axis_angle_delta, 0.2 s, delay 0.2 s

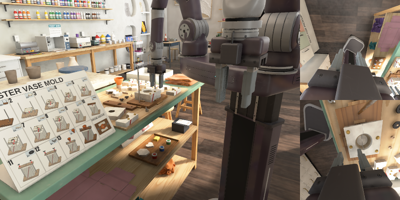R 99 -453 972, 0 -1 -100, 50 -87 1, 46. L 340 290 1155, -1 -1 -100, 35 -94 0, 42. Base. Camera 689 580 1307, -44 -83 -34, -88 47 -3

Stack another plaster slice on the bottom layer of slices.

right position: -9.9 -2.7 -1.3; rotation: 0.75 0.34 0.56 0.8; gripper: 3.9
left position: -0.1 -0.1 0.1; rotation: 0.99 0.09 0.13 0.1
base: 0.0 0.0 0.0
